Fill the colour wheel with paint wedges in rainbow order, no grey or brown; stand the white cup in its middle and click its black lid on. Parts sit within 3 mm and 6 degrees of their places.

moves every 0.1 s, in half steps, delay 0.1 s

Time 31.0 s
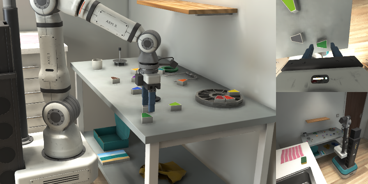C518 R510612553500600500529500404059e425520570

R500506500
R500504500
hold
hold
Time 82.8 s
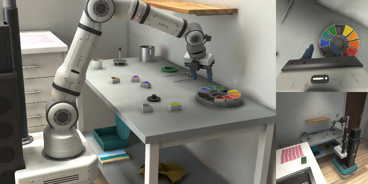C518 R567604623527589538583498445059e467527577

R387500585498480503500
R388498588498480503500
R392500589498478503500
R393500592498476503500
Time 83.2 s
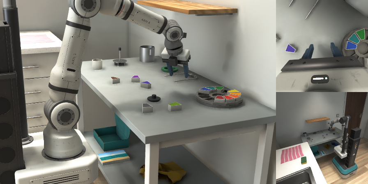C518 R544604640520590539590498457059e454523579

R396500594500476503500
R396498597500476503500
R398498598500476503500
R401500600500476503500
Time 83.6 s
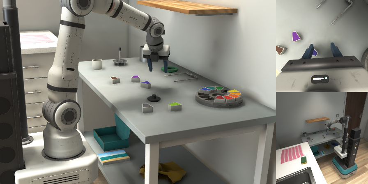C518 R523604660512590541596499473059e448522580

R402500602500476503500
R404500606500476503500
R406500607503476502500
R408500608503476502500
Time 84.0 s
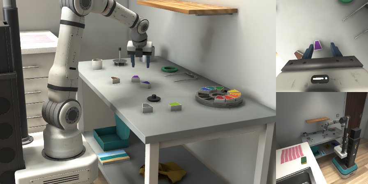C518 R501604684504591542600500491059e446523588

R411500611503476502500
R412500612503476502500
R414500613503476502500
R416498614504478501500
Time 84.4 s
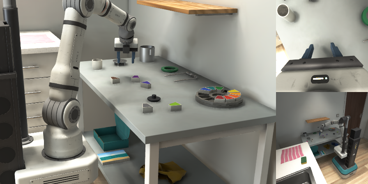C518 R483604706496590543600501508059e447526600

R419500617506478502500
R420500615506480502500
R423500617504480501500
R424500620504482501500
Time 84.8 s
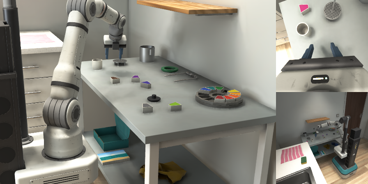C518 R467604729489589544597501522059e446533617

R426500620506484502500
R429504617506484502500
R431506611504486501500
R439512600504488501500
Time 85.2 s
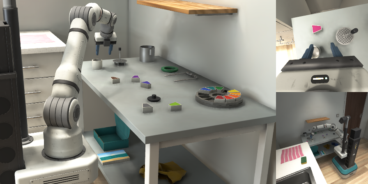C518 R452605753483588545594501533059e444547636

R450514582504492501500
R466520557504494501500
R479526537
R491520518
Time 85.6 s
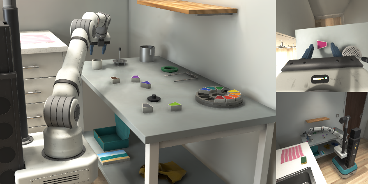C518 R444609766481587546593500537059e442559648

R495512506
R500506500
R501504498
hold
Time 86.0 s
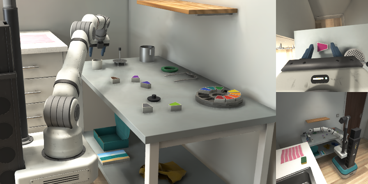C518 R444611767481587546593500537059e442560648

hold
hold
hold
R500518500500502500500
R500534497499506502500
